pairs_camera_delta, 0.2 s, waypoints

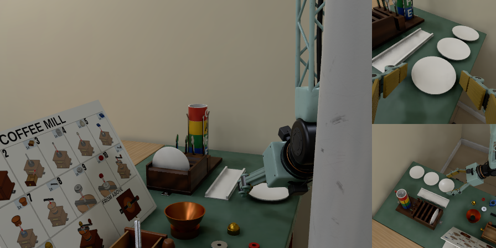R 218 166 1061, -8 40 91, 99 -3 10, 126. Base. Camera 454, -1 -97 -25

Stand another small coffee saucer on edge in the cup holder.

position x=+0 y=+0 z=+0 rotation rx=+0.0 ry=+0.1 rz=-0.5 grip=-26 | base forward=+0 left=+0 turn_left=+0.0
